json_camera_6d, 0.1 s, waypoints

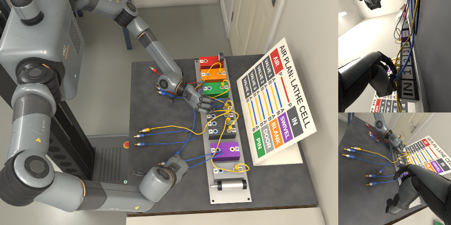R 16 219 1067, 5 54 84, 54 -72 43, 39, tips 17 9 116, 27 84 117, 6 44 75, -13 40 67. L 185 -24 1277, 94 21 27, -12 -53 84, 0, tips 10 -36 107, 25 -55 111, 6 -45 63, -14 -43 56. Base. Camera 1137, -5 -54 -84
{"right": {"position": [0.016, 0.219, 1.067], "rotation": [-0.841, -0.430, 0.329, 0.539, -0.722, 0.434], "gripper": 0.039, "thumb": [0.017, 0.009, 0.116], "index": [0.027, 0.084, 0.117], "middle": [0.006, 0.044, 0.075], "ring": [-0.013, 0.040, 0.067]}, "left": {"position": [0.185, -0.024, 1.277], "rotation": [-0.317, 0.823, 0.471, -0.120, -0.528, 0.841], "gripper": 0.000, "thumb": [0.010, -0.036, 0.107], "index": [0.025, -0.055, 0.111], "middle": [0.006, -0.045, 0.063], "ring": [-0.014, -0.043, 0.056]}, "base": [0.000, 0.000, 0.000]}

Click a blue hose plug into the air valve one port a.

{"right": {"position": [0.019, 0.218, 1.068], "rotation": [-0.841, -0.431, 0.328, 0.539, -0.721, 0.436], "gripper": 0.039, "thumb": [0.017, 0.008, 0.116], "index": [0.027, 0.084, 0.117], "middle": [0.006, 0.044, 0.075], "ring": [-0.013, 0.040, 0.067]}, "left": {"position": [0.185, -0.021, 1.294], "rotation": [-0.332, 0.810, 0.483, -0.131, -0.546, 0.827], "gripper": 0.000, "thumb": [0.020, -0.058, 0.094], "index": [0.023, -0.029, 0.089], "middle": [0.006, -0.045, 0.063], "ring": [-0.013, -0.043, 0.056]}, "base": [0.000, 0.000, 0.000]}
